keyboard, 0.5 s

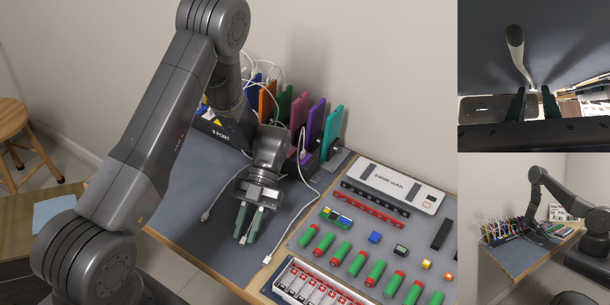R 20 820 621, -32 57 -76, 92 0 -39, 23. Base. Camera 836, -1 67 74, 100 2 0

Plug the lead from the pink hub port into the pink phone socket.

> x23
